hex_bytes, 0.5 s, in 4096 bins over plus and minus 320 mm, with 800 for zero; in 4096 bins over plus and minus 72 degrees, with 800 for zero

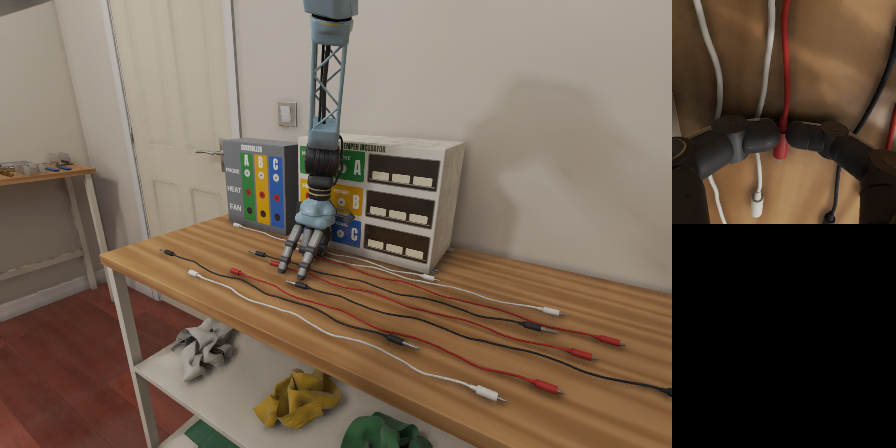R -49 399 843, -6 100 1, -44 -2 -90, 4, tips 0 -16 156, 30 119 161, 0 11 159, -30 114 165. Camera 1222, 1 33 94, 100 -3 0

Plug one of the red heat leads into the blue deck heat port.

8037FC72B800800800FFF8008087FD8007CF81F8008008008007C781D
